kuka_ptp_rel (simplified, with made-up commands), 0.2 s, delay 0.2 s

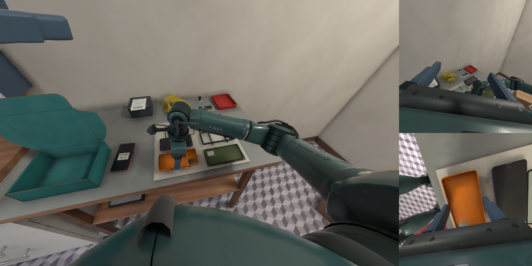R joints 62 18 -70 97 -113 93 -17, 428 3 49, 0 18 -98, 100 -1 0, 76. L joints 76 57 -17 143 -103 74 35, 354 135 482, 78 -61 -14, -63 -75 -20, 110. Torso joints 409. Base. Head -13 45. Camera 109 -19 490, 69 -16 -70, -23 -97 0

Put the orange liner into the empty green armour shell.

R: PTP_REL {A1 0.27, A2 1.05, A3 1.40, A4 2.06, A5 -0.27, A6 1.44, A7 7.05}
R: GRIP(73.8)
